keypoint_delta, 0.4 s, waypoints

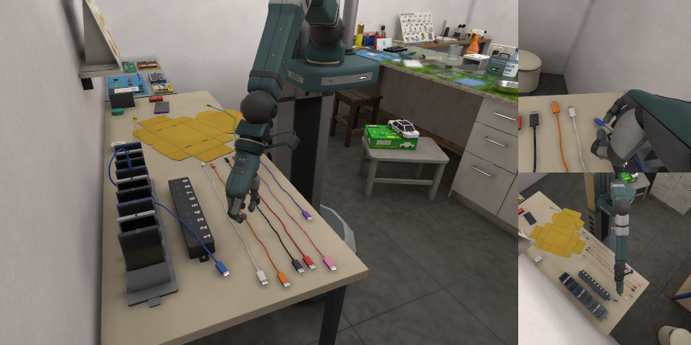R -27 446 556, 9 100 -2, -51 3 -86, 7, tips 18 31 106, 18 62 108, 7 43 74. Base. Camera 556, 0 51 86, 100 0 0

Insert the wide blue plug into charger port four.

R438557460491501499495500507t500500500i500501500m500500500
